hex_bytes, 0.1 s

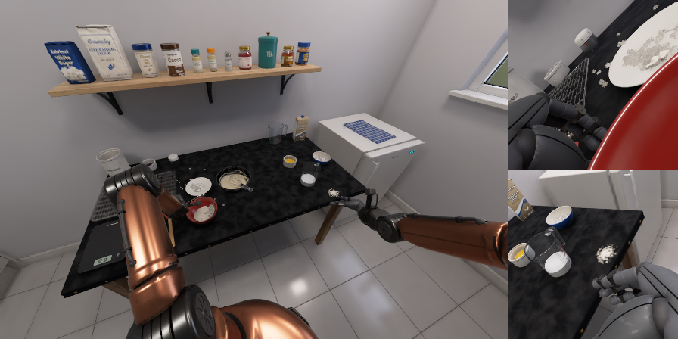R 322 521 408, -68 43 59, 73 41 54, 81, tips 13 -10 103, 18 89 104, 3 90 105, -11 90 102. L -384 743 559, -8 96 27, 58 27 -77, 17, tips 13 -25 105, 20 -54 106, 5 -55 105, -9 -34 55. Camera 759, 0 66 75, 100 0 0

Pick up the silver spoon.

800800800800800800000800800800800800800800800800800800800800800800800800800C87800800800800800800800800800800800800
